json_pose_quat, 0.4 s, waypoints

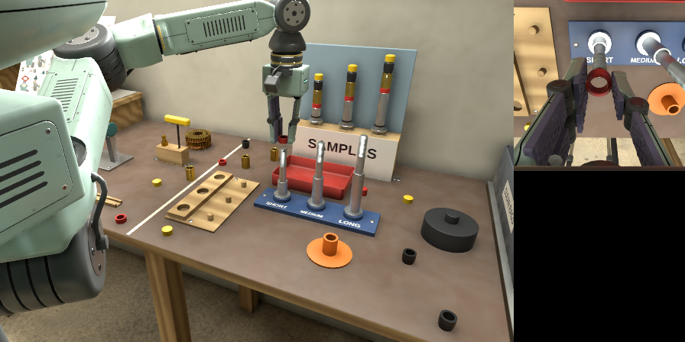R 754 -54 938, 0 0 -100, 1 -100 0, 22. Base. Camera 66 -329 1236, 79 39 -47, 44 -90 -1
{"arm": {"position": [0.754, -0.054, 0.938], "rotation": [0.002, -1.000, -0.006, 0.001], "gripper": 0.022}, "base": [0.000, 0.000, 0.000]}

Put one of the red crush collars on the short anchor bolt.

{"arm": {"position": [0.755, -0.054, 0.896], "gripper": 0.019}}
